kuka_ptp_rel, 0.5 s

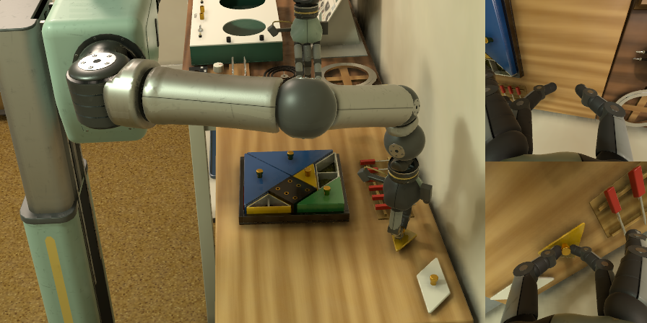R joints 95 24 -117 77 -59 10 86, 625 -144 35, 7 11 -99, 50 86 13, 9, tips 0 -15 144, 23 92 137, 0 12 146, -23 95 135. L joints 113 66 -115 109 -77 14 41, 475 348 154, -1 -16 -99, 3 99 -16, 29, tips 0 24 145, 23 -103 129, 0 -23 146, -23 -97 134. Torso joints 773. Camera 306 -1386 1036, 0 84 -55, 100 -3 -4

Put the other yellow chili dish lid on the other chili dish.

R: PTP_REL {A1 8.08, A2 3.15, A3 0.80, A4 11.68, A5 -3.70, A6 2.61, A7 -3.53}
R: GRIP(0.0)
R: SET_index({index_x 0.0, index_y -11.5, index_z 6.4})
R: SET_ring({ring_x 0.0, ring_y -10.1, ring_z 5.0})
L: GRIP(29.5)
